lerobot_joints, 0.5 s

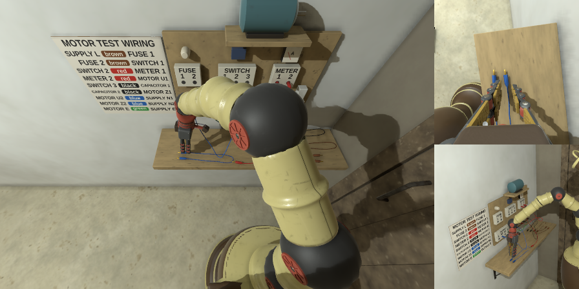R joints -29 11 29 88 9 47 -59, 536 318 56, 2 14 -99, 99 -13 0, 25. Torso joints 120. Base. Camera 50 192 742, 59 -3 -81, -4 -100 0
{"j1.pos": -29.1, "j2.pos": 10.9, "j3.pos": 29.0, "j4.pos": 88.3, "j5.pos": 9.0, "j6.pos": 47.0, "j7.pos": -59.1, "grip.pos": 19, "t1.pos": 120.2, "forward.pos": 0.0, "left.pos": 0.0, "turn_left.pos": 0.0}

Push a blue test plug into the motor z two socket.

{"j1.pos": -29.3, "j2.pos": 12.9, "j3.pos": 30.3, "j4.pos": 87.6, "j5.pos": 9.6, "j6.pos": 44.8, "j7.pos": -65.5, "grip.pos": 19, "t1.pos": 120.2, "forward.pos": 0.0, "left.pos": 0.0, "turn_left.pos": 0.0}
